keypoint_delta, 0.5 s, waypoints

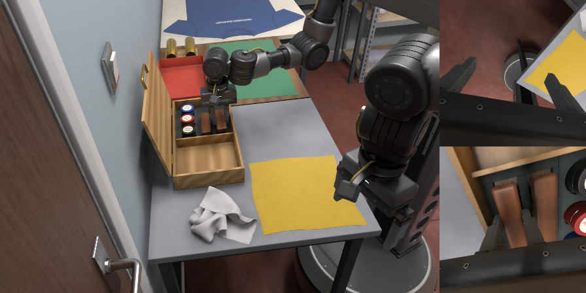R -44 704 939, 0 100 0, -99 0 -11, 31. L 220 517 385, 0 100 0, -46 0 89, 110. Camera 1553, -4 66 75, 100 6 0

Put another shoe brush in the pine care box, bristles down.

R500508500469499497529499503 L499500501
